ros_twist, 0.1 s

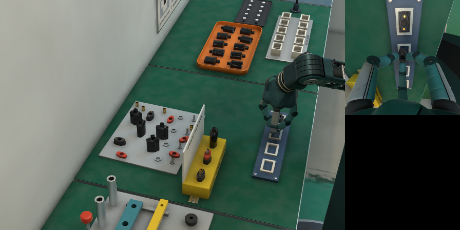R 167 138 47, 3 -1 -100, -96 -27 -3, 17, tips 0 -18 152, 15 9 152, -13 8 152. Base. Camera -737 895 979, 71 -34 -62, -43 -90 0

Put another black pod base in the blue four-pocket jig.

twist: {linear: {x: -0.004, y: -0.007, z: -0.014}, angular: {x: 0.00, y: 0.00, z: 0.00}}
gripper: {position: 0.002}
thumb: {thumb_x: 0.000, thumb_y: 0.000, thumb_z: 0.000}
index: {index_x: 0.000, index_y: 0.000, index_z: 0.000}
middle: {middle_x: -0.001, middle_y: 0.001, middle_z: 0.009}
cmd_vel: {linear: {x: 0.000, y: 0.000}, angular: {z: 0.00}}
